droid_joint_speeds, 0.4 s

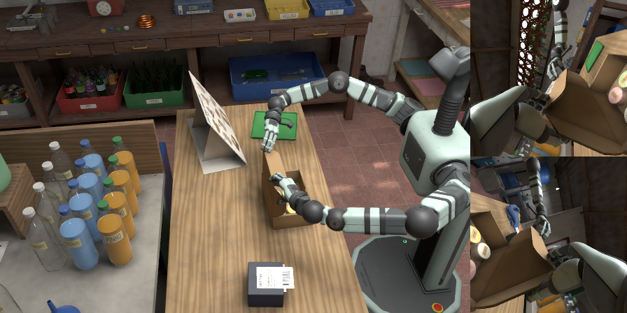R joints 117 24 14 54 -66 -28 -56, 646 -118 1016, 44 53 -72, -1 81 59, 68, tips 11 1 106, 17 81 106, 4 82 105, -11 79 103. L joints 114 41 54 75 -14 -36 -93, 642 109 1016, 47 -50 -73, -5 81 -59, 66, tips 11 -4 105, 18 -83 106, 3 -82 105, -11 -79 103. Torso joints 618. Base. Camera 831 1120 2069, -4 -75 -65, -99 9 -5

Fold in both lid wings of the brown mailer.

[0.21, 0.01, -0.11, 0.43, 0.20, 0.28, 0.15, 0.19, 0.000, 0.000, 0.000, 0.000, 0.000, 0.000, 0.000, 0.000, 0.000, 0.000, 0.000, 0.000, 0.01, 0.09, 0.06, 0.21, 0.11, 0.28, 0.31, 0.21, 0.000, 0.000, 0.000, 0.000, 0.000, 0.000, 0.000, 0.000, 0.000, 0.000, 0.000, 0.000, 0.000, 0.000, 0.000, 0.000]
